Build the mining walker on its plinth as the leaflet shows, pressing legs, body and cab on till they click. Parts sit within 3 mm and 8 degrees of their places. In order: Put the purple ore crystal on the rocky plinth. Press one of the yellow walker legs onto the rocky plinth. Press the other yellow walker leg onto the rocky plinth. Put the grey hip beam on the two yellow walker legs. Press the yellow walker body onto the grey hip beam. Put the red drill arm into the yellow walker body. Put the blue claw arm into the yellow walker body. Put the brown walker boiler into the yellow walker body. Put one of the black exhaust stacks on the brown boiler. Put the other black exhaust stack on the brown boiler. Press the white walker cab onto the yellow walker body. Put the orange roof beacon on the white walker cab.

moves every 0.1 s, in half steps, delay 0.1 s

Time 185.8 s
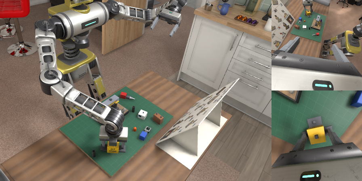C540 R495708400500598521600500499072e432641421 L547633535454560434418500558110e536645615

hold
R500500500500500500460
R500500500500500500460
R500500500500500500460
R500500500500500500460
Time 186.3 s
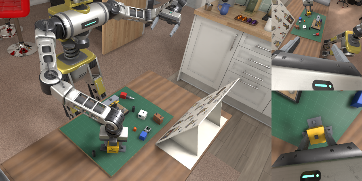C540 R495708400500598521600500499049e431641421 L547633535454560434418500558110e536645615

R500500500500500500490
R500500500500500500490
R500488500500500500490
R500466500
R500436502500502498500
R500412504500506500500
